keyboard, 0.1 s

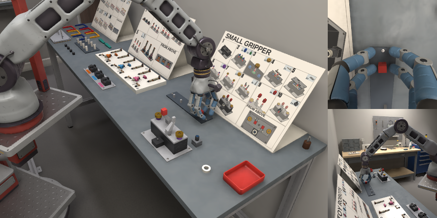R 151 591 840, 10 98 -14, -81 0 -59, 23, tips 18 -19 147, 18 20 147, -18 20 146, -18 -20 147. Camera 619, 0 56 83, 100 0 0

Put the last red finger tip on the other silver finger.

> x9 thumb 0 3 0 index 0 -3 0 middle 0 -2 0 ring 0 3 0
